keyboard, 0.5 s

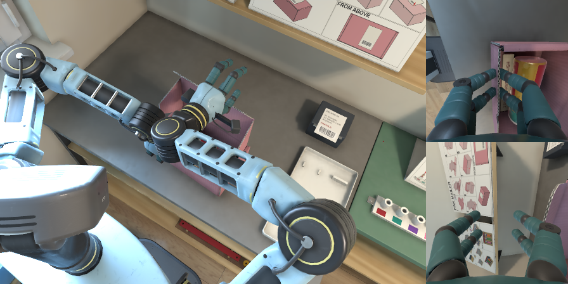R 73 553 467, 57 14 81, -8 99 -11, 54, tips 19 -35 131, 19 35 131, -19 35 131, -19 -35 131. L -100 849 434, 11 98 15, 57 -19 80, 0, tips 19 6 130, 19 -7 130, -19 -7 130, -19 6 130. Base. Camera 940, 5 88 48, 100 -5 0

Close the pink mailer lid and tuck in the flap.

R> a3 f14 s4 x1
